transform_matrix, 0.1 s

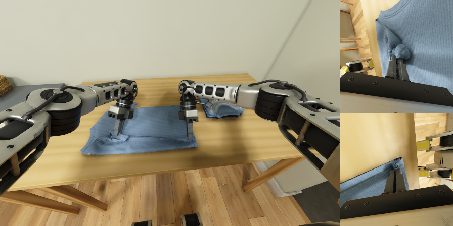R 414 -134 808, -61 1 -79, -79 1 61, 4. L 471 182 809, -58 33 -74, 64 -37 -67, 4. Base. Head -7 45. Camera 121 -10 1253, 71 -9 -70, -12 -99 0
right matrix: -0.014 -0.792 -0.610 0.414 -1.000 0.009 0.011 -0.134 -0.004 0.610 -0.792 0.808; gripper: 0.004
left matrix: 0.494 0.645 -0.583 0.471 0.869 -0.368 0.330 0.182 -0.002 -0.670 -0.742 0.809; gripper: 0.004
base: 0.000 0.000 0.000
head: -0.122 0.779

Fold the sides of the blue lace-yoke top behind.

right matrix: -0.013 -0.791 -0.611 0.414 -1.000 0.009 0.011 -0.134 -0.003 0.611 -0.791 0.808; gripper: 0.000
left matrix: 0.495 0.647 -0.580 0.471 0.869 -0.369 0.330 0.182 -0.001 -0.667 -0.745 0.809; gripper: 0.006
